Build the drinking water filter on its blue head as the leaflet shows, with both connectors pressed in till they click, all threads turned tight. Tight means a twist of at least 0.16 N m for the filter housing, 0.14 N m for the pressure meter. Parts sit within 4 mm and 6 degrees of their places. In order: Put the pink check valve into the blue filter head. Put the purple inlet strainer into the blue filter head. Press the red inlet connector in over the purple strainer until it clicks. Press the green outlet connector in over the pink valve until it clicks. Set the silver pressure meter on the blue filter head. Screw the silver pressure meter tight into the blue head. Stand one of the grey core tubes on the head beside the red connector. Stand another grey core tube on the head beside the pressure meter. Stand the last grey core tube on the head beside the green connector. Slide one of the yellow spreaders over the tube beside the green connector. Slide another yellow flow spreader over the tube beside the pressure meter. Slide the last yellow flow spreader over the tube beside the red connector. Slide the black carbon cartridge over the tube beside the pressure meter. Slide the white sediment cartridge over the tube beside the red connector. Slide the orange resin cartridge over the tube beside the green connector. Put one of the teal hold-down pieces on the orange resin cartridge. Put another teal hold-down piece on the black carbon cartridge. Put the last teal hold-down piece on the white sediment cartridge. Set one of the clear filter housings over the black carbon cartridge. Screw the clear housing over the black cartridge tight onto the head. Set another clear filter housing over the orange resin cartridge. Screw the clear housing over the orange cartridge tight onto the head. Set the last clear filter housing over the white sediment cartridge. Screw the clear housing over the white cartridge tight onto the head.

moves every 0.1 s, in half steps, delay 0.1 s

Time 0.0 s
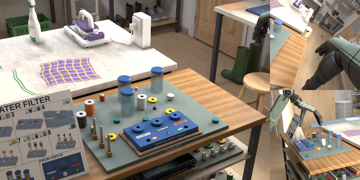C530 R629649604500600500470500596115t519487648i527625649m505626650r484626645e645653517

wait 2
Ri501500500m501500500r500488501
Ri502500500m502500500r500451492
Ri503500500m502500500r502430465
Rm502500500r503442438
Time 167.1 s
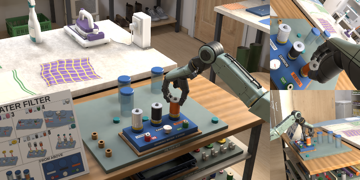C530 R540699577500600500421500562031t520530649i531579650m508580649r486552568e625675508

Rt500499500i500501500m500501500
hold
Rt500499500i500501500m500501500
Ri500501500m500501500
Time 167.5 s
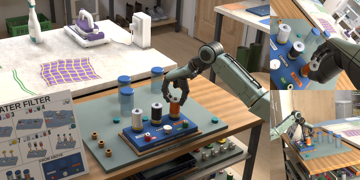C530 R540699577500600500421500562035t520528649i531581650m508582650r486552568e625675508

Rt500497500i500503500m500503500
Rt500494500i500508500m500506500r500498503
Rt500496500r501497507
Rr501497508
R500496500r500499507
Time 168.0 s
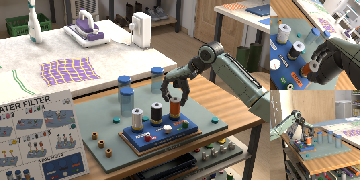C530 R540699577500600500421500562046t520523649i531588650m508588650r486549573e625675508

R503478501500498500500r500500505
R510458501500494500500t500503500i500499500m500499500r500500504
R533446503500484500500t500506500i500495500m500495500
R558448506497470499500
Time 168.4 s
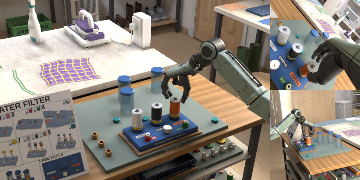C530 R542693577500600500419500559045t520525649i531588650m508588650r487549579e624675510

R576468509497462499500t500501500i499500500m499500500
R585490511500458500500t500504500i499498500m500499500r500500499
R587506512500454500500t500501500r500499500
R589518511499454498500t500503500i500498500r500500499
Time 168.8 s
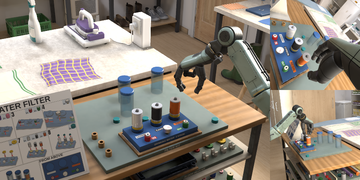C530 R556687579499600500407499537038t520528649i530585650m508585650r487549580e625675510

R586532510499454498500t500499500r500500501
R585548511499456498500
R575564510499462498500
R555578506499472498500
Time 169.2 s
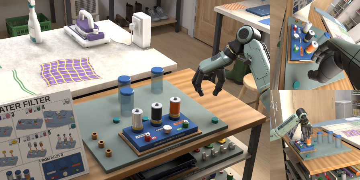C530 R577695582499600500400499500035t520529649i530583650m508584650r487548580e626675511

R534582502501482497500r500500499
R517576501501490497500
R507562500
R502544499
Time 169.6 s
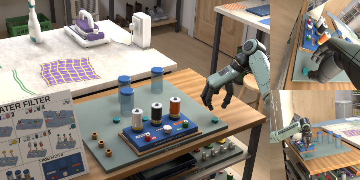C530 R584712583499600500401499487036t520529649i530583650m508584650r487548580e626675509

R500526500
R500512500
hold
hold
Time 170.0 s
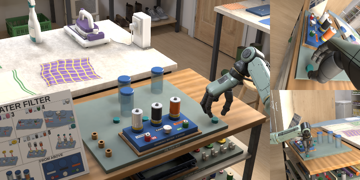C530 R584717583500600500401500487036t520529649i530583650m508584650r487548579e627675508

R498512501
R497526502t500502500i500499500m500499500
R497530502
R498524501t500506499i500498500m500498500r500500498
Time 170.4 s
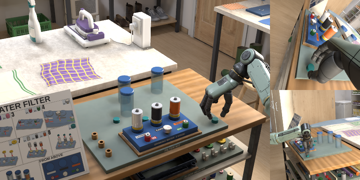C530 R584721583500600500401500487034t520530649i530583650m508583650r487548579e627675508

R500514500t500502500i500498500m500498500r500500501
R500508500t500501500i500499500m500499500r500500501
Rt500504499i500498499m500498499r500500499
Rt500501500i500498500m500498500r500500501
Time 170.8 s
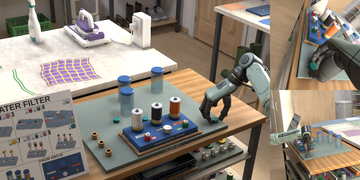C530 R584724583500600500401500487030t520533648i530581650m508581649r487548580e627675508

Rt500502500i500499500m500499500r500500499
Rt500498501i500501501r500500501
Rt500502500i500498500m500497500
Rt500504500i500496500m500496500
Ri500495500m500496500
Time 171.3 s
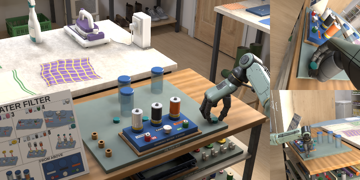C530 R584724583500600500401500488025t520535649i530579650m508578649r487548580e627675508

Rt500499500i500501500m500496500
Rt500503499i500499499m500500499
Rt500507498i500497499m500499499r500500497
Rr500500496
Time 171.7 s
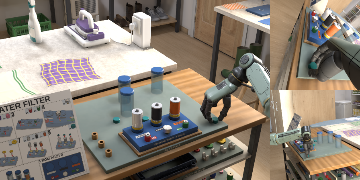C530 R584724583500600500401500488022t520536648i531577650m508577649r487548579e627675508

Rm500498500
Rt501506499m500497499r500500496
Ri499497499
Rm499496499r500500497
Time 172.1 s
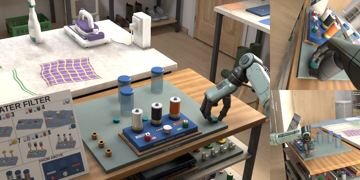C530 R584724583500600500401500488021t520537648i531577650m508577649r487548574e627675508

R500496500t501507498i499496499r500501497
R500474500r500501497
R499446498m500497499r500501497
R493420500r500501497
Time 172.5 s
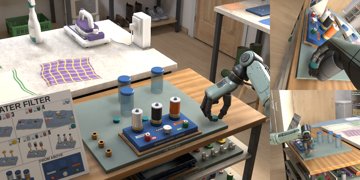C530 R584718583500600500401500488021t520537648i530577650m508576650r487550570e627675508

R483404499t501508498i500495499m500496499
R466400498t501509498r500501498
R446406493i499495499r500502499
R425424492m500496498
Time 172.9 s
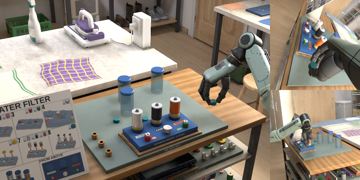C530 R576697582500600500401500488020t520537648i531577650m508576650r487551567e625675515

R408444488
R397464486
R394480488
R405492491
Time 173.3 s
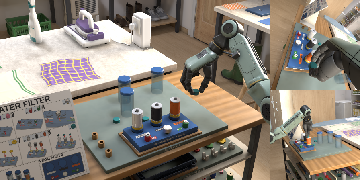C530 R555688579501600500401501487020t520537648i530577650m508576649r487552567e619673522

R421500490
R444504492
R462504495
R483504499
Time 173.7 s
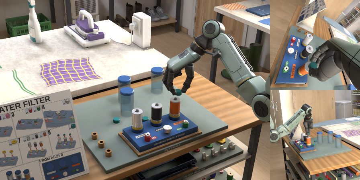C530 R541688577501600500401501487020t520537648i530577650m508576649r487552567e614672525

R496502500
hold
hold
R501512502497500499500
R501522502493500500500
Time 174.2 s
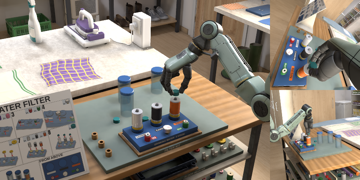C530 R541688577500600500401500488020t520537648i530577650m508576649r487552567e614672525

R501522502
R501518502
R500514500
R500508500
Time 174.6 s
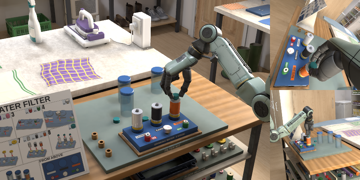C530 R541693578500600496401500487020t520537648i530577650m508576649r487552567e615673524

R500504500
Rt500509498m500497499
hold
hold
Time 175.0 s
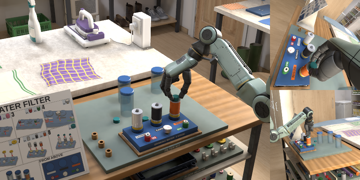C530 R541694578500600497401500487020t520537648i530577650m508576649r487552567e615673524

Rt500504499i500497499m500498499
Rt501500500i500499500m500499500
Rt500499500i500501500m500501500
hold
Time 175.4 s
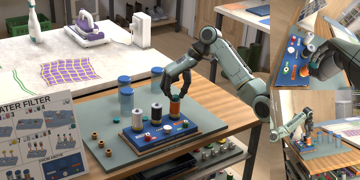C530 R541694578500600497401500488022t520536649i531577650m508576649r487552567e615673524

Rt500499500i500502500m500501500
Rm500501500
Rt500496500i500504500m500505500
Rm500504500
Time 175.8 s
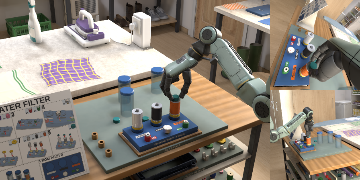C530 R541694578500600497401500488025t520535649i531579650m508578649r487552567e615673524

Ri500502500r500498504
Rt500498500r500499506
R496490505t500498500i500501500m500501500r500499506
R488474515t500498500r500499506
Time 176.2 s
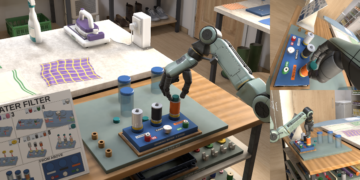C530 R541694578500600497401500488032t519531649i531582650m508582650r487551572e614672525

R468472532502504499500m500501500r500498505
R439488549502506499500r500498505
R418510546502508499500
R406530523503508501500
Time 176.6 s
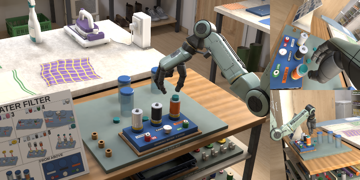C530 R531690586501600497400500491034t519530649i531583650m508583650r487548579e606669534

R411552496506508501500
R430574478
R455584476504504502500
R479582485
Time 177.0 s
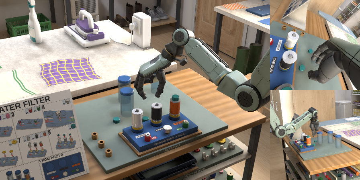C530 R514703585501600499400501495034t519530649i531583650m508583650r487548580e601668532

R493568493
R499552498
R502532499
R502514499
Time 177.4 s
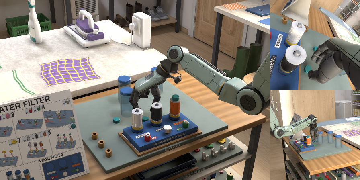C530 R512716584501600500400501496034t519530649i531583650m508583650r487548580e603669530

hold
hold
R500514500
R499528498t500501500i500498500m500499500
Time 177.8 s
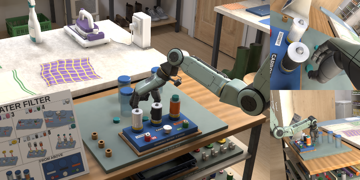C530 R512717584500600500400500496034t519530649i531583650m508583650r487548580e603669530

R499528498t500503500
R500522500t501507499i500497499m500497499r500501497
R500514500t500502500i500498500m500498500r500500501
R500508500t500501500m501500500r500500501
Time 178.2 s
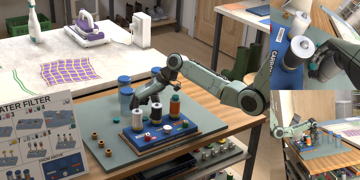C530 R512723584500600500400500496028t520534648i531580649m508581649r487549578e603669530

R500504500t500504499i500497500m500499500r500500499
Rt500499500i500499500m500501500r500500501
Rt500502500i500499500m500499500r500500499
Rt499499501i500499500r500500501
